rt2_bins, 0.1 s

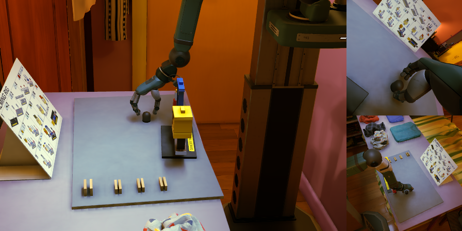R 35 -539 53, 0 0 -100, -8 -100 0, 44, tips 15 18 125, 24 77 125, 6 77 125. Base. Camera 1665 -644 885, -88 11 -46, 11 99 4

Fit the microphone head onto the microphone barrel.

0 128 128 124 128 128 128 137 128 128 128 128 128 128 128 128 128 128 128 128
